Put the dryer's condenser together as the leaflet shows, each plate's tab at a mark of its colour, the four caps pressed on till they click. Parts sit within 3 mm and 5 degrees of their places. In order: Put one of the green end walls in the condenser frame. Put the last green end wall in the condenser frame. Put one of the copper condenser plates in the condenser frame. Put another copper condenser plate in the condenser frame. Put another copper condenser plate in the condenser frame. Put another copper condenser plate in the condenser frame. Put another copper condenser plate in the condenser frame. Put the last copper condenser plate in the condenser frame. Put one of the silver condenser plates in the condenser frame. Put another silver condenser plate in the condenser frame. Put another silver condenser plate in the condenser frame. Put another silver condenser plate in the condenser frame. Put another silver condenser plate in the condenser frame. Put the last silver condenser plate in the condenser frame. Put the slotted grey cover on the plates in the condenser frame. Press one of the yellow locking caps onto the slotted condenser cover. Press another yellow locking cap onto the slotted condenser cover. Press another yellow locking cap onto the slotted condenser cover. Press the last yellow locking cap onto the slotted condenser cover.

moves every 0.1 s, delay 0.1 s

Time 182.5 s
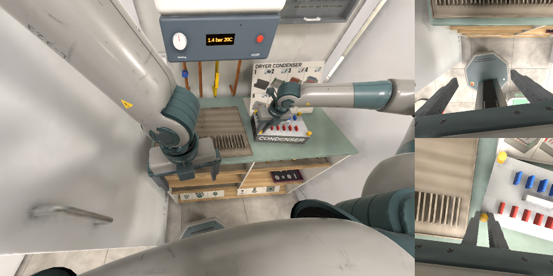C553 R569635364499598522600500507019e642546310 L487599286500600500598500520128e442459285

hold
R499497499500500500514
R499497499500500500513
hold
hold
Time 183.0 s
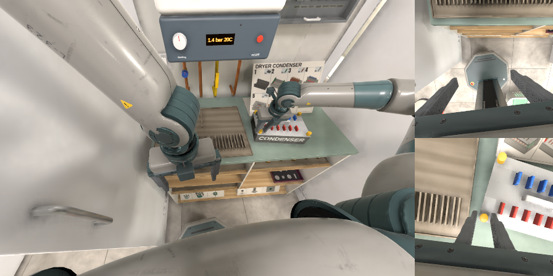C553 R569634364498598522600500507032e642546310 L487599286500600500598500520128e442459285

R499490498
R497474498
R491458494
R480449488
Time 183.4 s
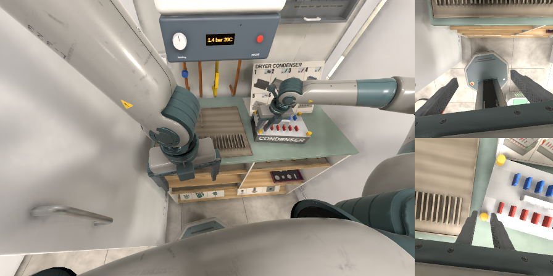C553 R569630363498598522600500507032e642545309 L487599286500600500598500520128e442459285

R469448482500500500540
R461451478500500499540e481477522
R456454475499500499527e475474527
R454456474e469472530
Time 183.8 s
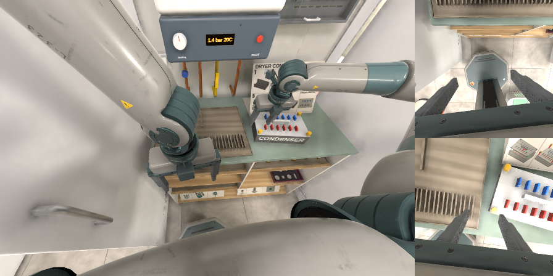C553 R557612357499598522600500506079e637537315 L487599286500600500598500520128e442459285

R461464477
R476477485
hold
R497496497
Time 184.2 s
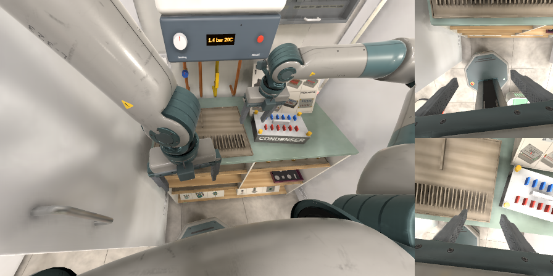C553 R548603352499598521600499507079e631531321 L487599286500600500598500520128e443459285

hold
hold
hold
hold
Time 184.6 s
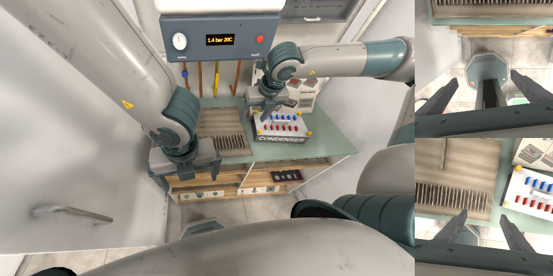C553 R547602352499598521600500507079e631531322 L487599286500600500598500520128e442459285

hold
R498499499
hold
hold
hold
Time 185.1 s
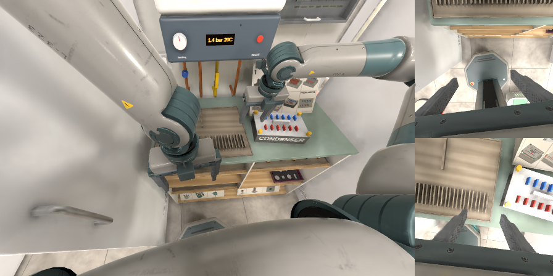C553 R547602352499598521600500507079e630531322 L487599286500600500598500520128e442459285

hold
hold
hold
hold
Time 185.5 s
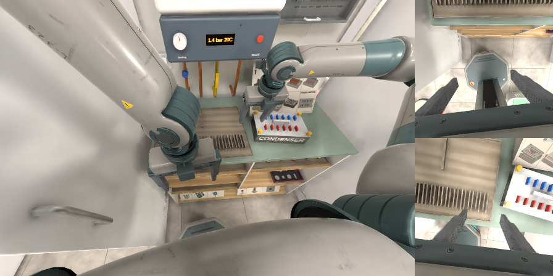C553 R547602352499598521600500507079e630531322 L487599286500600500598500520128e442459285

hold
hold
hold
hold
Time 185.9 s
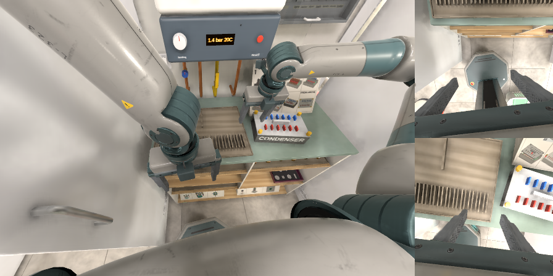C553 R547602352499598521600500507079e630531322 L487599286500600500598500520128e442459285

done
